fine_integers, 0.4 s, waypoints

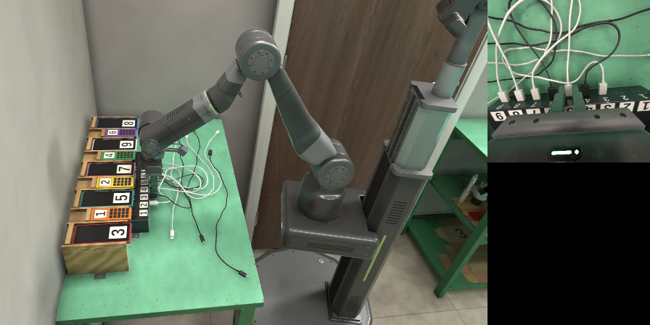R 593 45 36, 0 0 -100, -24 97 0, 13. Camera 335 990 895, -1 -79 -61, -99 -7 11
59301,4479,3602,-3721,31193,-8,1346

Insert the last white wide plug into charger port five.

60739,4814,3755,-3680,30883,51,45
